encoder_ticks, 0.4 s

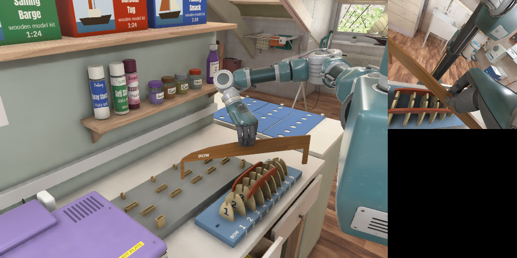R joints 91 72 -103 92 124 -106 -120, 368 -352 235, -14 0 -99, -78 61 12, 0, tips 17 38 125, 20 55 127, 4 52 124, -12 48 122, -29 59 109. Torso joints 866. Base. Camera 146 503 686, 41 -81 -42, -89 -45 0
3082,2871,878,3090,3460,846,680,0,17,38,125,20,55,127,4,52,124,-12,48,122,-29,59,109,866,0,0,2048

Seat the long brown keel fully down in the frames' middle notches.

3101,2866,854,3137,3387,779,536,0,17,63,114,20,44,123,4,49,122,-12,44,120,-29,59,109,866,0,0,2048
